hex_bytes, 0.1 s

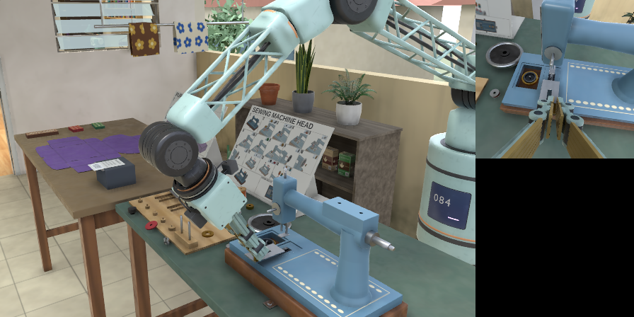R 40 507 865, 49 80 34, 57 0 -82, 5. Base. Camera 610, 0 32 95, 100 1 0

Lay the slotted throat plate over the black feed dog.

84A7FE840800800800FFF800800800
